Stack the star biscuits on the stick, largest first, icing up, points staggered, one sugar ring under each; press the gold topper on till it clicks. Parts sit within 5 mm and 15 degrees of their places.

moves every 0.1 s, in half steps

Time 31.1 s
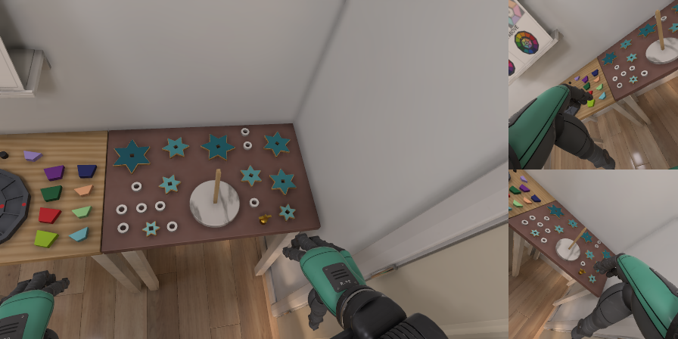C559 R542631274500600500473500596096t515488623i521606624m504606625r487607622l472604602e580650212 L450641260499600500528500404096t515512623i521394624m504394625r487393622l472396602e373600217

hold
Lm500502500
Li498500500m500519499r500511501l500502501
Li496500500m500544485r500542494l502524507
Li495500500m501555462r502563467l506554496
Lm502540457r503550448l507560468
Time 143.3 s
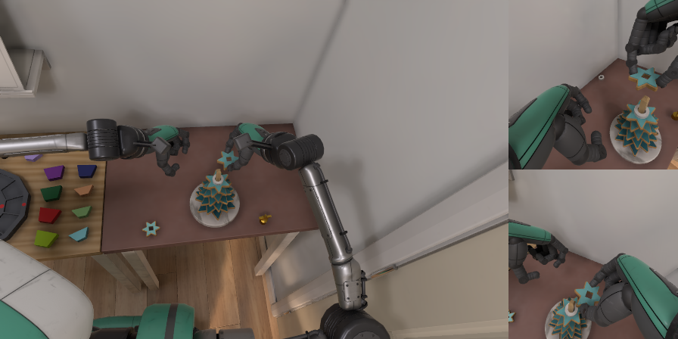C559 R512655347460591493481500598019t516522625i515568626m507545564r490543557l478542552e567645256 L484668349539591488470500405019t517477606i517429608m507456574r490460566l479461559e374631310

Rl501499501
Rm500499502
Lt500502504i499497506
Lt501511513i498486514
Lt502524517i498474516
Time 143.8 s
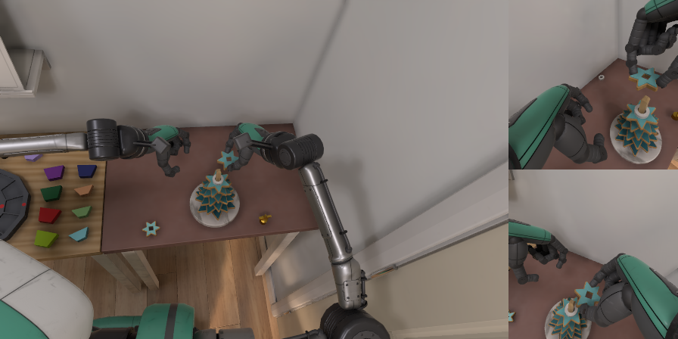C559 R512655347460591493481500598019t516521625i515568626m507544566r490542558l479541553e567645256 L484668349539591488470500405031t517484616i515418619m507456574r490460566l479461559e374631310

Lt499530511i500472508
Lt499523503
Lt498511500i501493499
Lt498504500
Lt499502500
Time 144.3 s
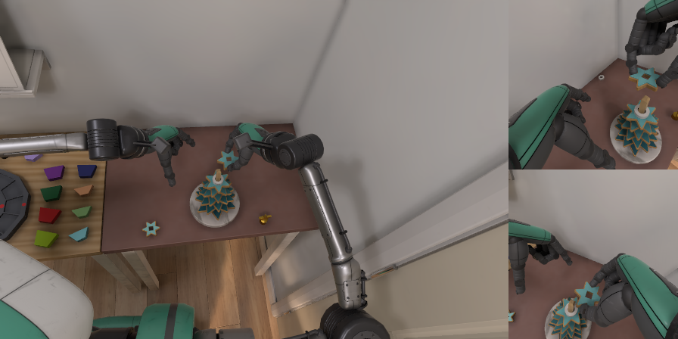C559 R512655347460591493481500598019t516521625i515568626m507544566r490542558l479541553e567645256 L484668349539591488470500405071t516511623i515394624m507456574r490460566l479461559e374631310

hold
Lt500499500i500505501
R493500492 L493508492500488500500t500494502i500511502
R484500484 L487522479500470500500t500488501i500516501
R480500479 L482534467500454500500t500486501i500513500
R480502479500502500500 L479540460499446502500i500511500
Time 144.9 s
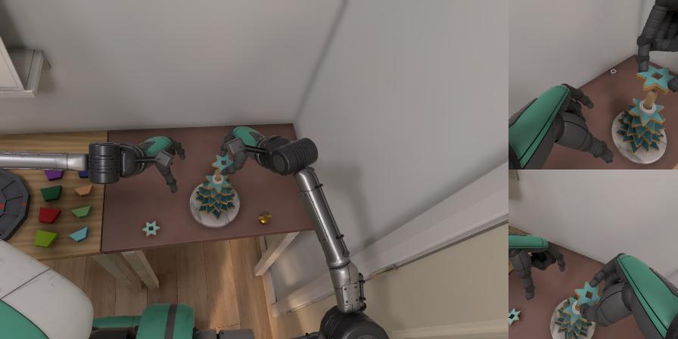C559 R509655344460591493482500598019t516521625i515568626m507544566r490542558l479541553e567646255 L481674345541591497494500400049t515499626i515412625m507456574r490460566l479461559e373629309

R486504485 L476546457499442502500i500505500
R492504491 L476546457499440502500t500496498i500505500
R496506495 L478546458499438502500t500492499
R498510496 L477546459499438502500t500497500i500505500
R498518499 L478548458499440502500i500501500
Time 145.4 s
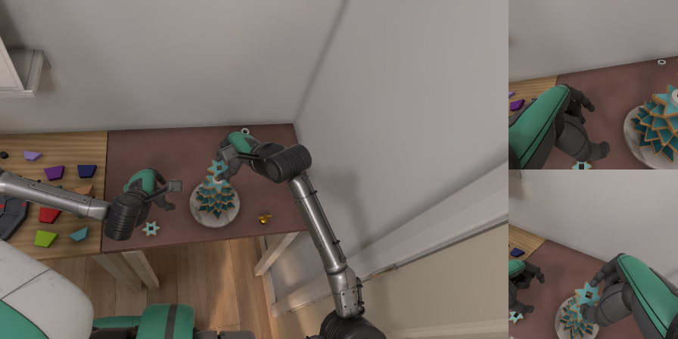C559 R507657342460591493482500598019t516521625i515568626m507544566r490542558l479541553e567648253 L475685336537591517543500410038t516491624i515419625m507456574r490460566l479461559e383627309

R500524500 L478548458499440502500t499500500
R500534500 L479548460498438503500t500493500i500504500e561552510
R500544500 L479546460498438503500t500497500i500499500e557584514
R500544500 L479546460498440503500t500498500e553580507
R500530500 L481544464499444502500e548546497
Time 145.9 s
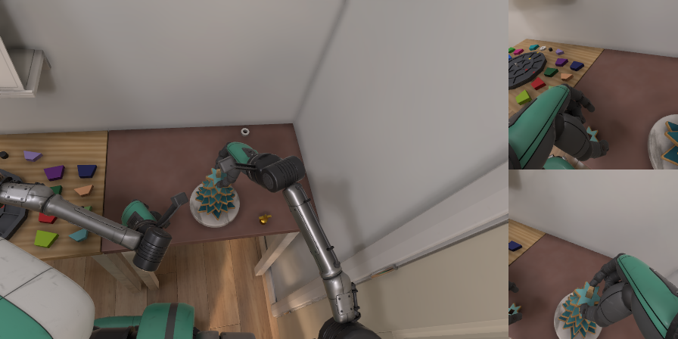C559 R507668342460591493482500598019t516521625i515567626m507544566r490542558l479541553e568652251 L468698325520591535587500450035t515488624i515419625m507456574r490460566l479461559e398641311

R499516497 L486540469499456502500e539520492
L488534472499472502500e524510495
L491522483497484501500e513506498
Rt501507499i501493498 Le502506501
Rt501508499i501491498m500501499
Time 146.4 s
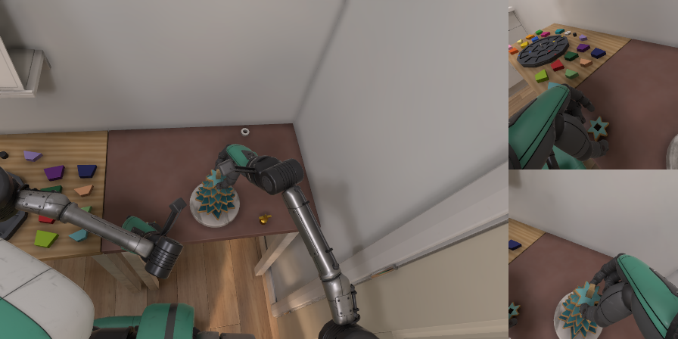C559 R507669342460591493482500598019t516522624i515567625m507544566r490542558l479541553e568652250 L465704321513591538595500468035t515488624i515419625m507456574r490460566l479461559e404644310

Rt501510498i501491498m500501498r500501499l500501499
Lt500499500i500501500
R500500500t500504499i500496499m500499500 L500512500t500494500i500507500
R500498500t500499500i501500500m500499502r500499501l500499501 L499530502502502501500t500488500i500512500
R500496500t500498500i500501500 L499528502t500489500i500512500e499522502
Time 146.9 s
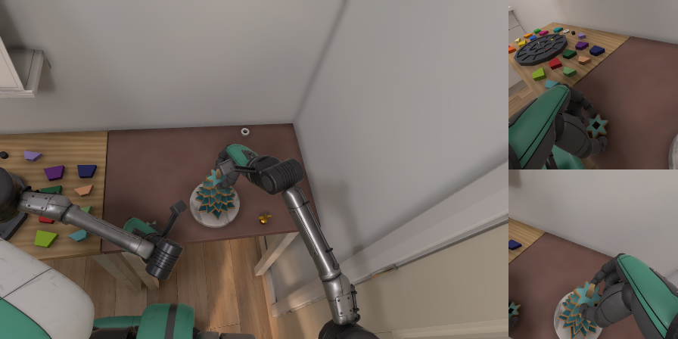C559 R507669342460591493482500598020t516521624i515568625m507544565r490543557l478541552e568652250 L465707321513591538594500467026t515482624i515425625m507456574r490460566l479461559e404646310

Rt500498500i500502500m500500501 L499514502t500490500i500511500e496522502
R498492499t500498500i500502500 Lt500492500i500505500e497512501
R500488500t500496500i500504500 Lt500499500
R511482501i500506500m500500504r500500502l500500502 L500504500t500497499i500505499
R525478505t499499500m500500506r500500504 Lt500493497i501510497m500500498r500499498l500500498
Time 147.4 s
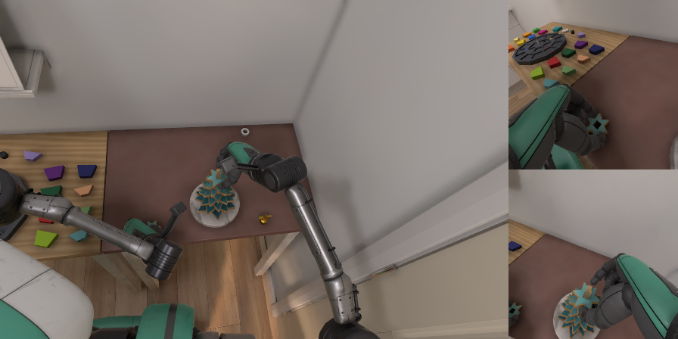C559 R508666342460591493482500598027t516516624i515574625m507544568r490542559l478540554e568651251 L465709321513591539594501467016t515476625i515433626m507456574r490460566l479461559e404648310

R543476509i500503500m499500506l501498503 Lt501488497i502513496m500500497r500500497l501500497
R560478511m499500504r499500503l501498503 Lm500500497r500500497
R559484510i500501500l501499503 Lt500488497m500500497r500500497l501499497
R543488509r500500502 Li501512497m500500497r500500497
R524492507m500500501r500500502l500500502 Lm500500497r500500497l500500498
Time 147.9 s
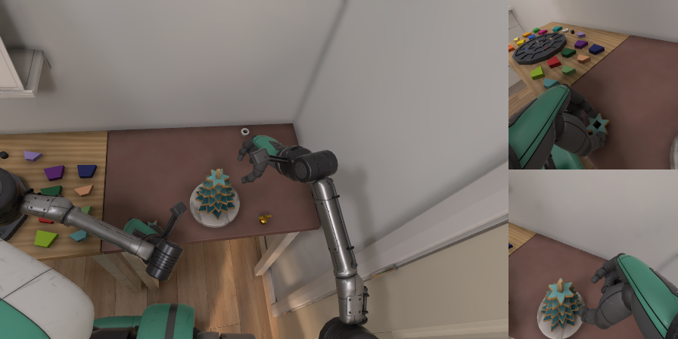C559 R521661345460591493482500598028t515517624i515577625m506544573r490542564l479539558e568651250 L465709321513591539594501467014t516475624i516435625m507456569r491460561l479460555e404649310

Lm500500497r500500497l500500498
R500500500r500499501
Rr500499501 Lm500500497r500499498l500499498
hold
Rt500498500i500502500
Rt500491501i500510501 Lm500499498r499499499l500499499
Rt500481501i500518501
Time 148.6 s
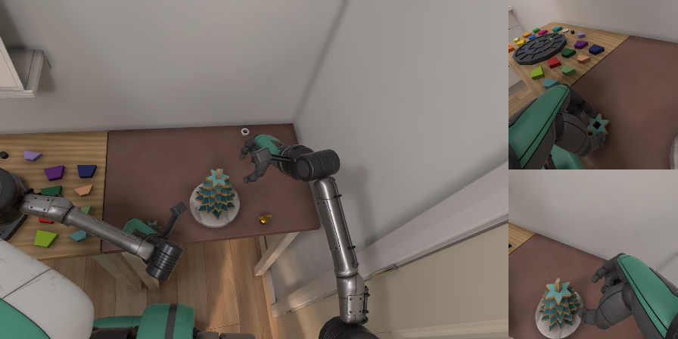C559 R522661345460591493482500598032t515514625i515580626m506543574r490541566l478538559e568651251 L465709321513591539594501467015t515475624i515435625m507456564r490459557l479459552e404649310

Rt500476499i500521499
Rt500480498i500518497 Lr500499499
hold
hold
hold
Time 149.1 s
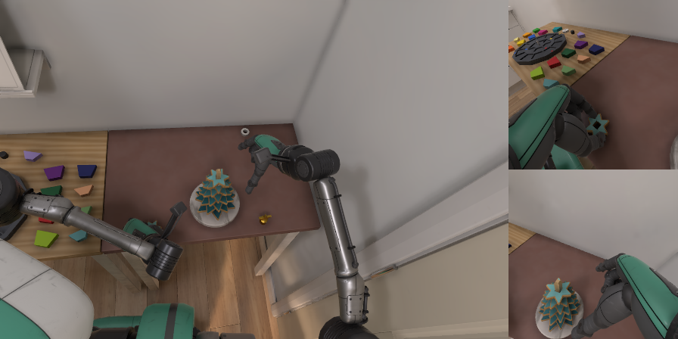C559 R522661345460591493482500598071t515488623i515605624m506543574r490541566l478538559e568651251 L465709321513591539594501467015t515475624i515435625m507455563r490458556l478458551e404649310

R502492520500506500500t500505501i500499500 L500480500498502499500
R504486541500516500500t500510502i500494502 L503458502500508500500e493468500
R505478567500526500500t500514501i500489502 L512442511501524498500t501490498i502510497r500499499e487450499
R507478585500532500500t500513497i500485498 L520438518501538498500t500494499i501506498
R506486598501536498500t500510493 L522436522500544500500t500495500i500505499m500500501r500500501
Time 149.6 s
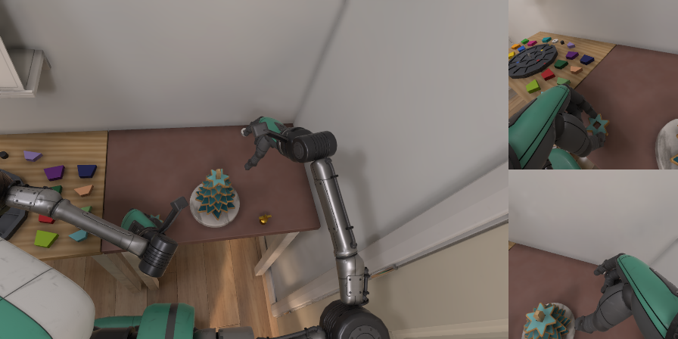C559 R523658356459591498496500600054t515501625i515596626m506543574r490541566l478538559e566644259 L467700322518591537590500456015t515475624i515435625m507455563r490457556l478458551e401640310

R507504601501538498500t500510486i500491490e480460560 L522444522500542500500i500505499m500501502l500501501
R507530596501540498500t501510485i501490484e479476557 L519458515501532498500r500501502
R507556589501542498500t500505491i501489486 L513472510503522499500m500500502l500501501
R506576577503542499500t501505495i501497493 L504486505
R506590566503542499500t499500500i500501500
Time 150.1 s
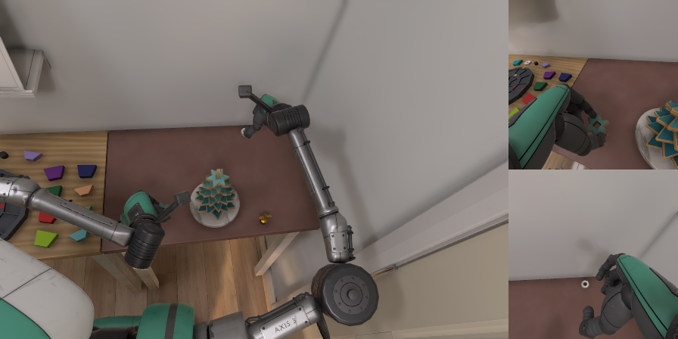C559 R525665381462592511531501595030t516515608i516577608m506543574r490541566l478538559e560637273 L472689326528591530573501431016t515476625i515434625m507456565r490458558l478459552e395633310

R504600558501542498500t500503499i500498499m500500499
R502602552501540498500i500498499m501500500 L500500500500500500500
R502604549500540500500t501504498
R502604549500540500500t501501499m500500501
R503598548501538498500e448494567
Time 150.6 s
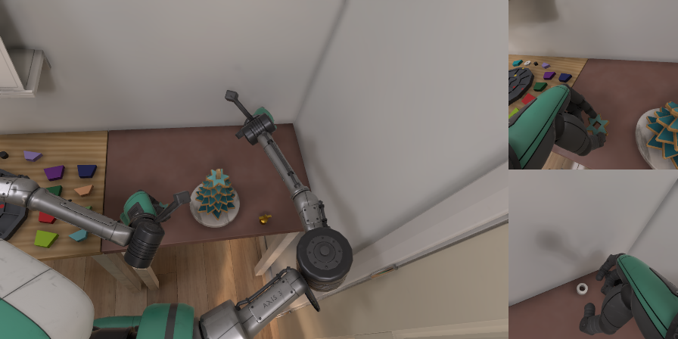C559 R526693398470592525566501575025t516520606i516576607m507543574r490541566l478538559e552637287 L472689327528591530572501431016t515476625i515434625m507455565r490458558l478460552e395633310

R502588545501536498500t500499500e443498564
R501566538501526498500
R502548529501516498500
R503524515 L501498498
R501508503500504500500
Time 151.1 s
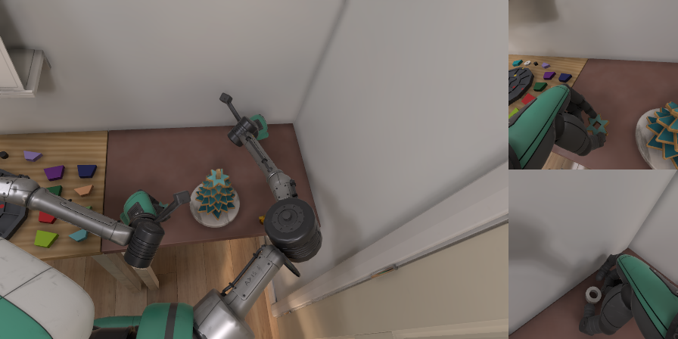C559 R527709407476592531579500561026t516519606i516576607m506544575r490541566l478538559e541639299 L472689327528591530573501431016t515476625i515434625m507455565r490458558l478460552e395633310

hold
hold
R500510500t500502500i500498500 L495480497498510499500
R503520499503500499500t501508500i501492500 L491458495498522499500e465462494
R501516498t501511500i501488500 L485430494499534497500e437438485
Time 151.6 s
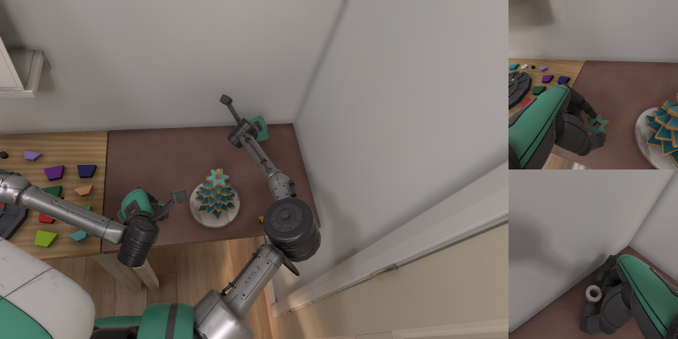C559 R527712408476592531580500560022t517521606i517573607m506544575r490541566l478538559e541640300 L472684326530591527567500426016t515476625i515434625m507455565r490458558l478460552e392630310

R501506498t501509500i501488500 L482408492501544498500
Ri500495500 L482394495500552500500
Rt499497500 L494396503502554501500
Rt499496499i501497498m500500498r500500499l500501499 L519420523500550500500i501506499r500500501l501500501
Rt499499498i501494497m500500497r500500497l501501498 L542450536500542500500
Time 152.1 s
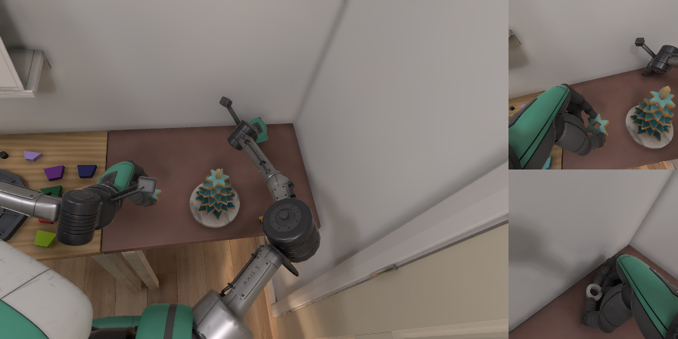C559 R527712407477592532580499560012t517526606i518564607m506543574r490541565l478539559e541640300 L471660326539591511528499404016t515476625i515434625m507455565r490458558l478460553e374621306

Rt500502499m500500497l501501497 L541474533500530500500t500493498
Rt500504499i501494498m500500497r500500497 L528484523501520498500t500492498i501508498m500500499r499499499l500499499
Rt500506499i501494499m500500497r500500497l501500498 L513492510t501491498i502510498r499499498
Ri501493498m500500497l500500498 Lt501492498i501508498m500500498l500499498
Ri501492498m500500497r500500497l500500498 Lt501495499i501505499m500500499r500500499l500500499
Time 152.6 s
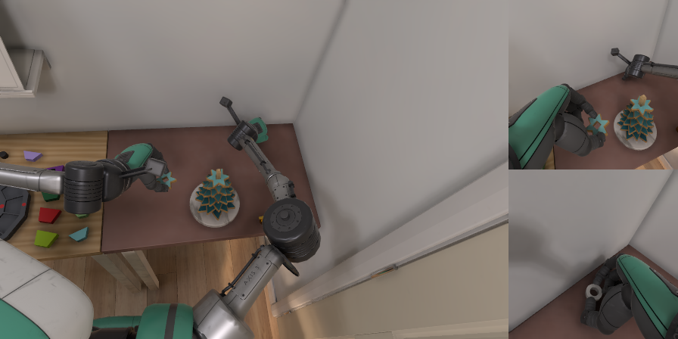C559 R527712407477592532580499560010t518528606i518563608m506544569r490541561l479540556e541640300 L477655331541591505512499401015t515475624i516434625m507455565r490457557l478459552e375622306

Rm500500497l500500498 L502500501500500500500m499500501l501500500
Ri501491497m500500497r500501497l500501498 Lr500500501l501501501
Lt500495499
R500500500m500501497r500501498l500501498
R499480497500498500500
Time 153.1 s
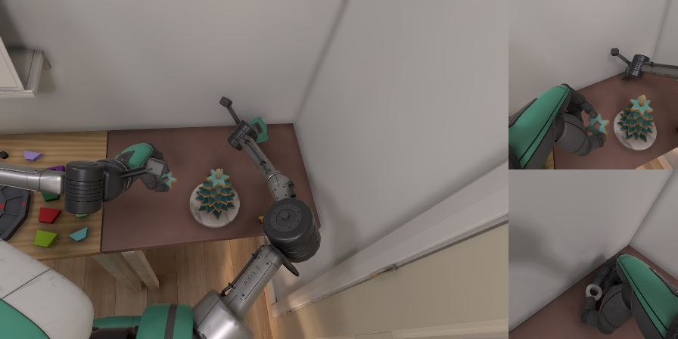C559 R527712407477592532580499560010t518529607i518563608m506544564r490541557l478541552e541640300 L477655331541591505512499401016t515475624i516434626m506455565r490458558l479459553e375622307

R497456489500494500500
R493434464500480500500t499501499i502493497m500501499r500501499l500501499
R487424437500466500500t498499499i501495497m500500501l500501500
R483418421499458502500r500501501l501500501
R481416416499456502500t499501498i500495497
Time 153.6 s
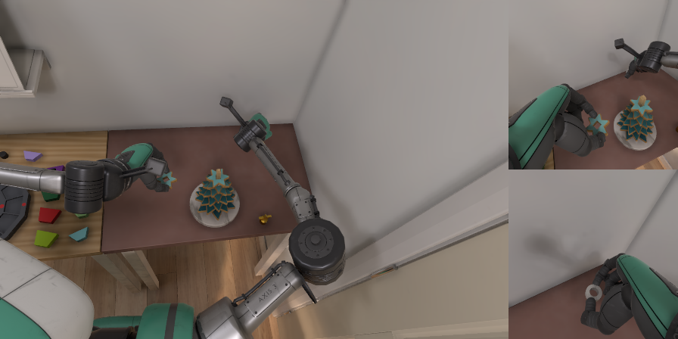C559 R525696396471592526565499576011t517527606i518562608m506545564r490542556l478542551e552634286 L477655331541591504512499401016t515475624i516434626m506455565r490458558l479459553e375622307

R481416416500454500500t500503499i501494498r499500500
R480416415500452500500t500504498m500500499l500500499
R480416415497452501500t500504498i501493497
R480416415497454501500t500504498i501492496r500501499 L498500499
R478418414498454499500
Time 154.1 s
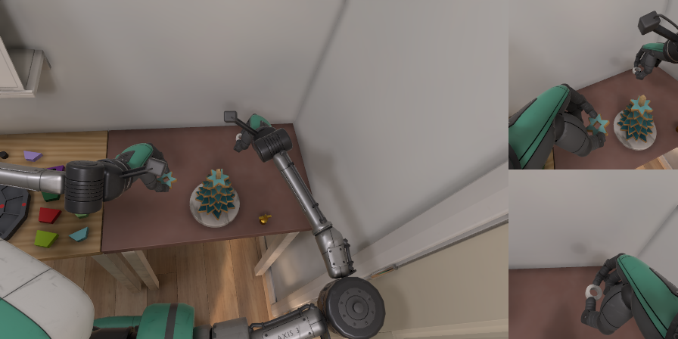C559 R520676375463592514533499594010t517528607i518563609m506545563r489542557l478541551e564639265 L477655331541591504512499401016t515475624i516434626m506455565r490458558l479459553e375622307

R478422414498454499500
R476434408497454501500
R476452405497456501500
R480474417497466501500
R485490438497478501500
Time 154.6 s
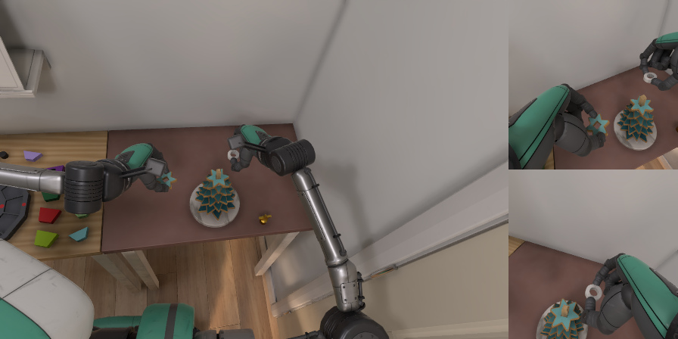C559 R513660349462592498492499600010t518528607i518563609m506545563r490543556l478541551e567647254 L477655331541591505512499401016t515475624i516434626m506455565r490458558l479459553e374622307

R492498466
R498500487500496500500
Rt499502498 Lt501495499m500500501r500501501l500500501
Rt499500498i501495497
R497498501497500501500t499499499m500500501r500500501l500500501
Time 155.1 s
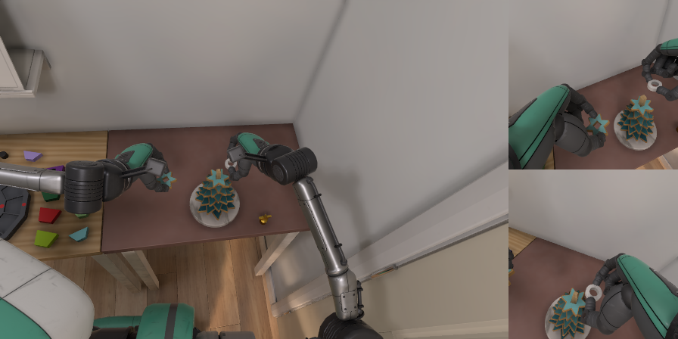C559 R512659344462592496487499599010t518528607i518562608m506545563r490543556l478541551e567650252 L477656331541591505512499401016t515475624i516434626m506456565r490458559l478459553e375622307

R487500495i501496498m500500502r500499501
R477502492t500501499r500499502l501500502
R474502490498500499500m500500502
R475504491
R483504493500500500500
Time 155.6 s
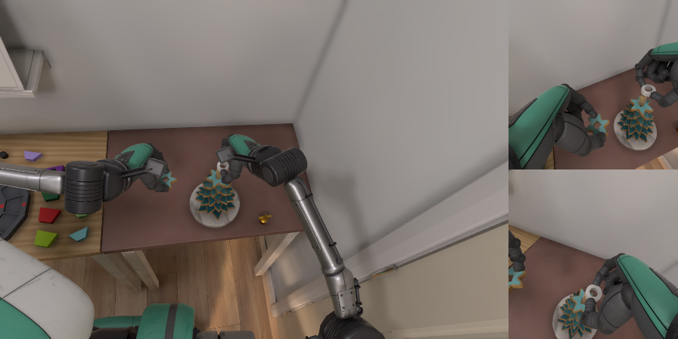C559 R507660342462592494487501599012t518527606i518562608m506544566r490542558l479541553e567649253 L477655331541591505512499401016t515475624i516434626m506456566r490458559l478459554e375622307

R490504497
R497508498
R498512499
R499518497
R499522497
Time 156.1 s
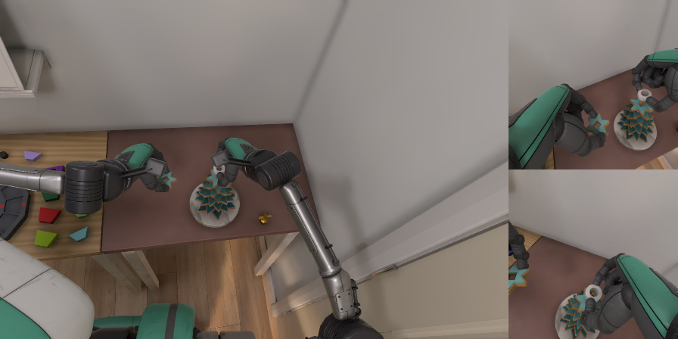C559 R506663342462592495487501599012t518527606i518562608m506545566r490542558l479541553e567650252 L477655331541591505512499401016t515475624i516434626m506456566r490458559l478459554e375622307

R500530500
R500536500
R501530498
R501520498
R498510499l500499500
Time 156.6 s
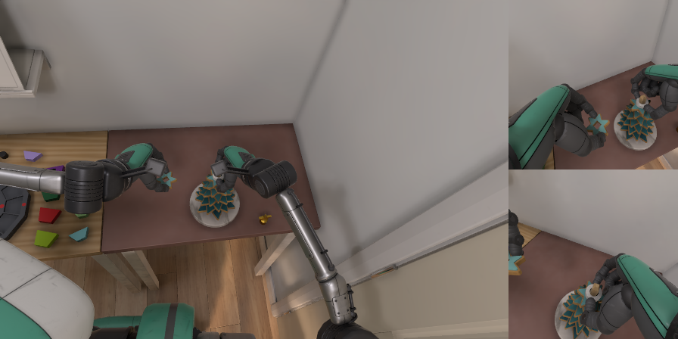C559 R506670342462592495487501599011t518527606i518562608m506545566r490542558l479541553e568654251 L477656331541591505512499401016t515475624i516434626m506456566r490458559l478459554e375622307

R498504499
hold
hold
R500498500t500501500i500498499 L511500509500506500500
R500496500t500501500i500499500 L524500518502514501500
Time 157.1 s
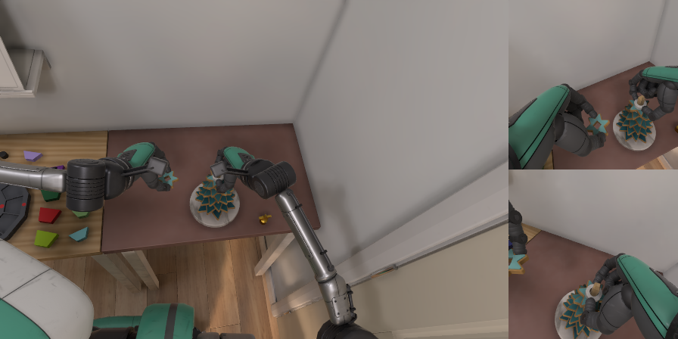C559 R506671342462592494487501599012t518527606i518563608m506545566r490542558l478540553e568654251 L479656332541591503509500400016t515475624i516434626m506456566r490458559l478459554e375623307

R500494500t500499500i500501500 L539500529502522501500
R500492500t500498500i500501500 L546498536500528500500t501494499i500506498
R500490500t500497500i500502500 L552498541500532500500
R503486502t500497500i500503500 L556498543501534498500t501493499i500508498m500500499r500499499l500500499
R523478504t499495500i499507500m500499503r500500502l500500502 L558498544501534498500t501491498i501509498r500499498l500499498
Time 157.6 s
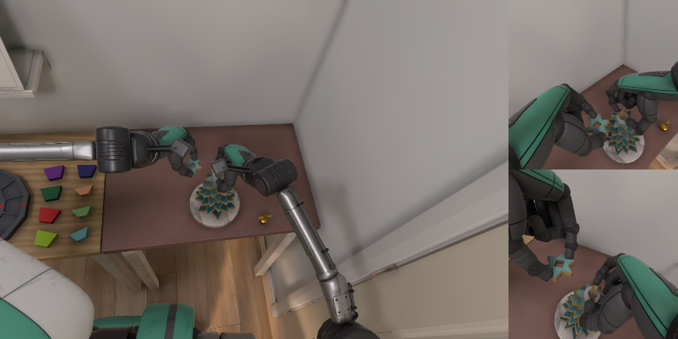C559 R506668342462592494487501599017t518523607i518566608m506544566r490542559l478540553e568653251 L492656342539592492482500402015t516475624i515434625m506456565r490458558l478459553e383627309

R547474506t499498500i499506499m500499505r500500503l501498503 L555498541501530498500t501490498i501510498m500500498
R580476509501500503500t499500500m500500506r500501504l501498503 L546498533501522498500t501489497i501511497r500499498
R597482512500500504500m500500505r500500502l501499503e502506488 L533498523501514498500t501488497i502512496e532502500
R586488510r500500502 L518498513m500499499e515498497
R559494506m500500502l500500502 L505498503501502498500t501490498i502510497l500500499e505494499
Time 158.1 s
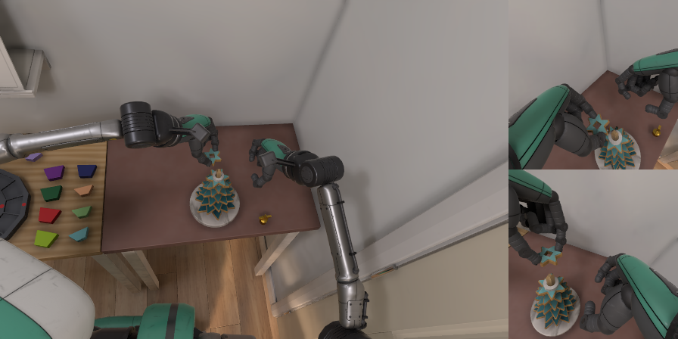C559 R527663345459591495487500599020t517522607i517571607m506544573r490542563l479539557e568654249 L501655348538592487467500406015t516475624i515435625m506455563r490457556l478458551e392630310

R530494503500500500500r500500502 Lt500494499i501506499e500496500
Rr500499501l500500501 Lt500495499i500504499m500501501r500500501l501500501
Rr500499501l500501501 Lm500501502r500501501
Rr500499501 Li501505499r500501502
Li501506499m500500502l500501501
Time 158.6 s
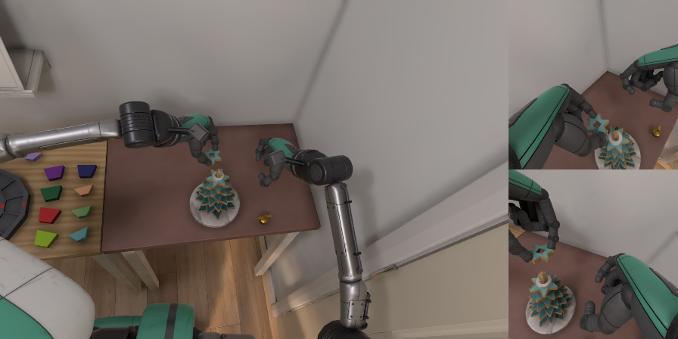C559 R529663345459591494487501599020t517522607i517571607m506544574r490541565l478539559e568655249 L501655348538591487467500406015t516475624i515434625m506456564r490458558l478458552e392630310

Rt500498504i499504506
Rt501490513i498514515 L500500500
Rt500477517i498526516
Rt500471511i500527508r500499501
Rt500478504
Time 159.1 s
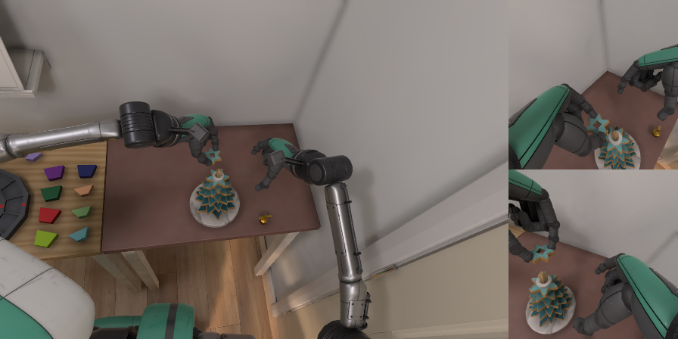C559 R529663345459591494487501599062t517495624i515602624m506544574r490540566l478539559e568655249 L501655348538591487467500406015t516475624i515434625m506456566r490458558l478459553e392630310

Rt498489500i501507499
Rt498496499
hold
Rt499506501i500497501 L501500498
R506502497501500498500t500512501i500492502 L509500489e503486495
